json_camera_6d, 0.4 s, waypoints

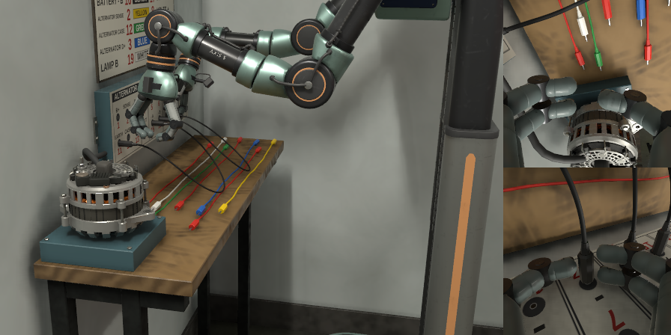R -213 -136 1674, -25 96 -15, -16 -19 -97, 17, tips 0 -18 129, 12 16 130, -12 17 131. L -208 -58 1294, -14 97 21, 85 22 -47, 19, tips 0 19 130, 12 -17 130, -12 -17 131. Base. Camera 501, 1 -95 -30
{"right": {"position": [-0.213, -0.136, 1.674], "rotation": [0.956, 0.220, -0.197, -0.156, -0.190, -0.969], "gripper": 0.017, "thumb": [0.000, -0.018, 0.129], "index": [0.012, 0.016, 0.130], "middle": [-0.012, 0.017, 0.131]}, "left": {"position": [-0.208, -0.058, 1.294], "rotation": [0.501, -0.112, 0.858, 0.854, 0.224, -0.469], "gripper": 0.019, "thumb": [0.000, 0.019, 0.130], "index": [0.012, -0.017, 0.130], "middle": [-0.012, -0.017, 0.131]}, "base": [0.000, 0.000, 0.000]}

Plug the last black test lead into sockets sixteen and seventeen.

{"right": {"position": [-0.211, -0.135, 1.672], "rotation": [0.950, 0.218, -0.224, -0.182, -0.196, -0.964], "gripper": 0.006, "thumb": [0.000, -0.012, 0.130], "index": [0.012, 0.011, 0.130], "middle": [-0.012, 0.012, 0.131]}, "left": {"position": [-0.208, -0.058, 1.294], "rotation": [0.501, -0.113, 0.858, 0.854, 0.223, -0.469], "gripper": 0.019, "thumb": [0.000, 0.019, 0.130], "index": [0.012, -0.017, 0.130], "middle": [-0.012, -0.018, 0.131]}, "base": [0.000, 0.000, 0.000]}
